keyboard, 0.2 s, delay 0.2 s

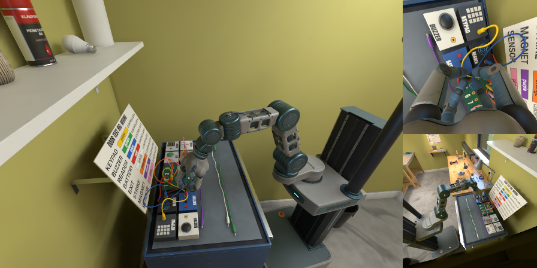R -69 589 512, -36 93 -7, -52 -13 84, 21, tips 0 -20 158, 20 0 158, 0 20 157, -20 0 158. Base. Camera 1676, -1 55 83, 100 1 0

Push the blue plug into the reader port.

> d43 f7 s22 k6 e19 l4 B 0 0 -0.1
